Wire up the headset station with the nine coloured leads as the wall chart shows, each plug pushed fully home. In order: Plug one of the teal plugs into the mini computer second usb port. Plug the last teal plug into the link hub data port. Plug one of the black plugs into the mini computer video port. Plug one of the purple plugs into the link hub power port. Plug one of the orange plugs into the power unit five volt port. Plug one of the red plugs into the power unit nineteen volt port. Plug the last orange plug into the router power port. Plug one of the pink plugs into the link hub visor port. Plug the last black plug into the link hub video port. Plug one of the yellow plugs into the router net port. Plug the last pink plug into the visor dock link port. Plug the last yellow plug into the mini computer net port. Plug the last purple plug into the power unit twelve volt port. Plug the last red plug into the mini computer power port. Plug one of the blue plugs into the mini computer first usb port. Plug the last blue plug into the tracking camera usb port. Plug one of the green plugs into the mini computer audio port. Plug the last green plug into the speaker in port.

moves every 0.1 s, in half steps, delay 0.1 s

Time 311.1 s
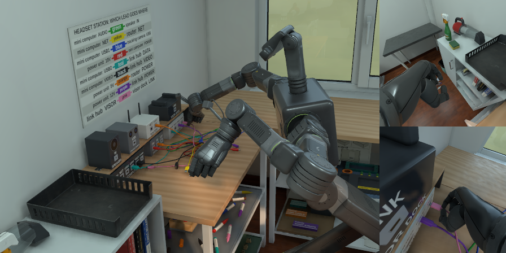C523 R486723796463592515537500593000t516542606i519555609m507546562r490543556l478542551e566649761 L495662547466591523557500582006t517469607i518438608m506457574r490460566l478461560e565638491

hold
hold
R490490499
hold
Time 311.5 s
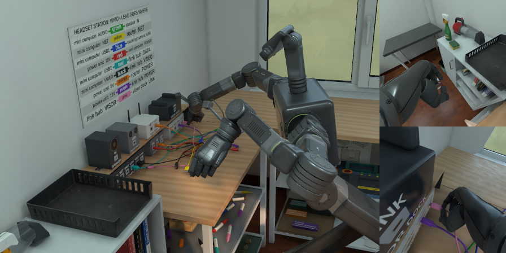C523 R485722796463592515538500593000t516542606i519556609m507546562r490543556l478542551e566649761 L495662547466591523557500582006t517469607i518438608m506457574r490460566l478461560e565638491

hold
hold
hold
hold
hold
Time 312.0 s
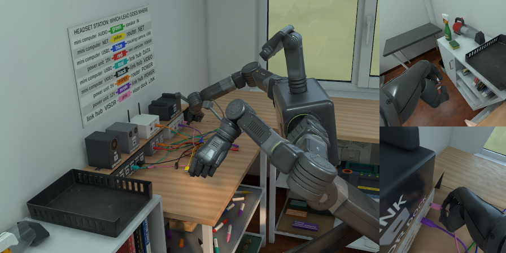C523 R485722796463592515538500593000t515542606i519556609m507546562r490543556l478542551e566649761 L496662547466591523557500582006t517469607i518438608m506457574r490460566l478461560e565638491

hold
hold
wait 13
R488492497
R484490497
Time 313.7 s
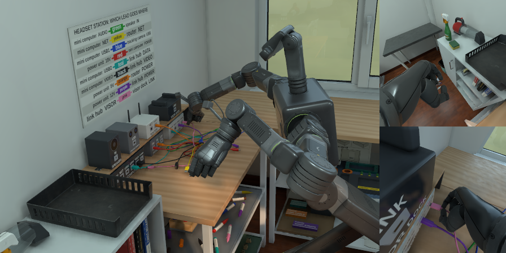C523 R485722796463592515538500593000t515542606i519556609m507546562r490543556l478542551e566649761 L496662547466591523557500582006t517469607i518438608m506457574r490460566l478461560e565638491

R482490499
R480490499
R480492501
R480492501
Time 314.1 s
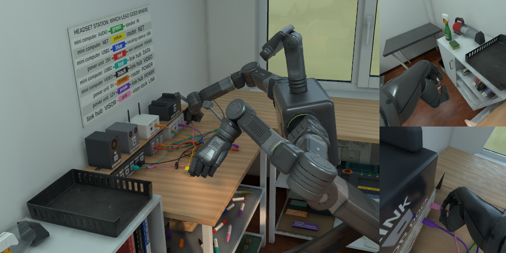C523 R484722796463592515538500593000t515542606i518556609m507546562r490543556l478542551e565649760 L496662547466591523557500582006t517469607i518438608m506457574r490460566l478461560e565638491

R480490501
hold
hold
R492494499500498502500
R502498498500500500500t508527476
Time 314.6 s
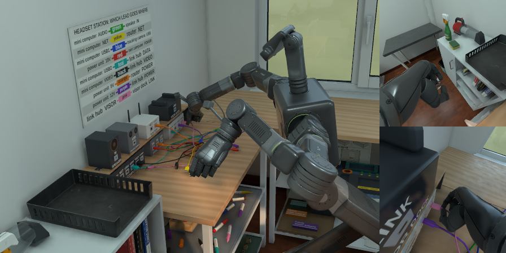C523 R484722796463592515538500593000t515542606i518556609m507546562r490543556l478542551e565649760 L496662547466591523557500582006t517469607i518438608m506457574r490460566l478461560e565638491

R504498498t506520484i505478483m500499503r500499502l500499501
Rt503504496i502493494m500499506r500498506l501499503
Rt502492500i499505499m500498508l501498507
Rt502489501i499507499m499500506r500499504l501499504
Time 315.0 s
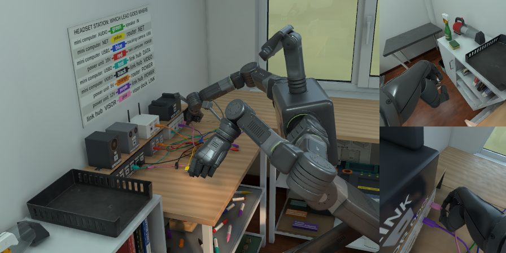C523 R485723796464592515538500592000t516541606i519556608m507544567r490542559l478541553e565649761 L495662547466591523557500582006t517469607i518438608m506457574r490460566l478461560e566638491

Rt502489502i499508500m499500506r500500502
Rt500494500i499504500m500500502r500500502l500500502
Rt500499499i500501500m500500502r500500502
R502498498i500499500m500500501r500500502
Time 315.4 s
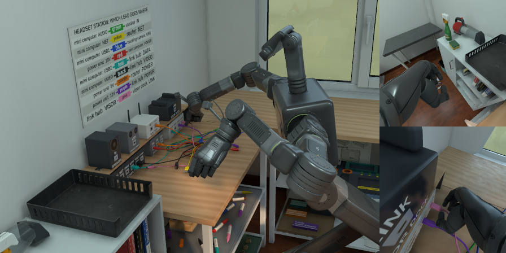C523 R485722796463592515538500593007t518531607i518563608m506544573r490541563l478540557e566649761 L495662547466591523557500582006t517469607i518438608m506457574r490460566l478461560e565638491

R504490496r500500502l500500501
R510480495m500500501
R519466491r500499501
R529460484r500499501l501499501
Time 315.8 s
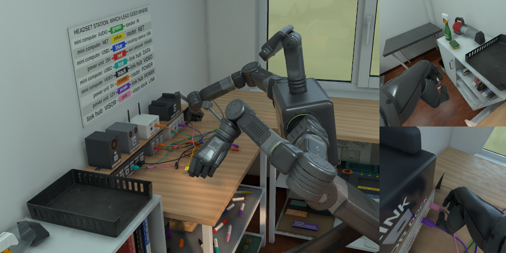C523 R485721795463592515538500593007t518531606i518563608m506544574r490541565l478540559e567648761 L495662547466591523557500582006t517469607i518438608m506457574r490460566l478461560e565638491

R531460466500496500500
R530464444500490498500
R520472423498478496500
R509478410498466494500
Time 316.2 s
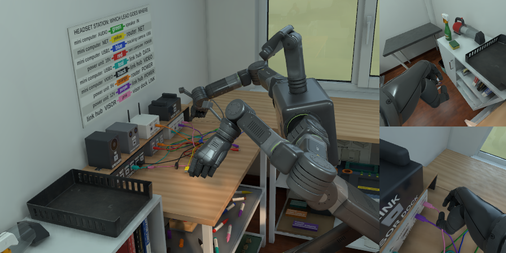C523 R492713787463592513534500594007t518531606i518563608m506544574r490540566l479539560e577648763 L495662547466591523557500582006t517469607i518438608m506457574r490460566l478461560e565638491

R499484412498460494500
R494488417498460494500
R491490427498460496500
R489492431498460496500
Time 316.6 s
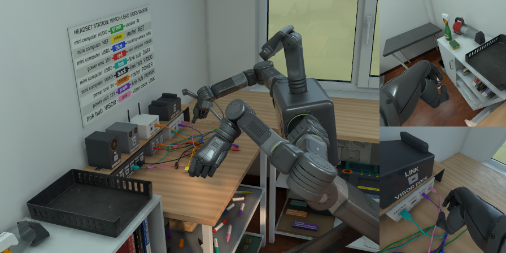C523 R492710770465594503508500600007t518531606i518562608m506544574r490540566l479539560e581648764 L495662547466591523557500582006t517469607i518438608m506457574r490460566l478461560e565638491

R491494435500460494500
R491496437500460494500
R489496437500460494500
R489496439500460496500
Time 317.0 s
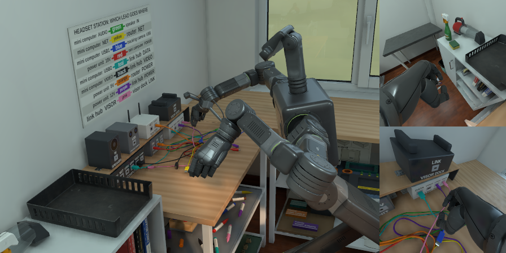C523 R490709757469595494480500598007t518531606i518562608m506544574r490540566l479539560e582648764 L495662547466591523557500582006t517469607i518438608m506457574r490460566l478461560e565638491

R489496439500460496500
R488496441500460496500
R488498441502460494500
R486498443502460494500
